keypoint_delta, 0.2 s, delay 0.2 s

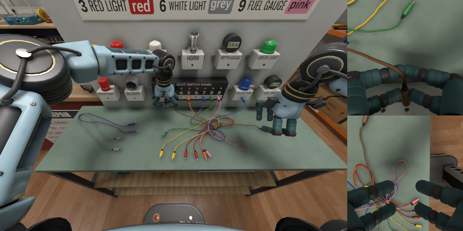R 318 328 242, 0 100 -1, -8 0 -100, 26, tips 19 -21 109, 19 21 109, -19 21 109, -19 -21 109. L -39 395 413, 0 100 3, -100 0 6, 0, tips 19 3 109, 19 -7 109, -19 -11 108, -19 11 107. Base. Head 0 48. Camera 502, 0 75 67, 100 0 0

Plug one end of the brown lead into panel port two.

R500500500500500496500500505t500500500i500500500m500500501r500500500 L500500510501501500501501500t500492493i500513490m500510493r500491493 B500500500 E500500
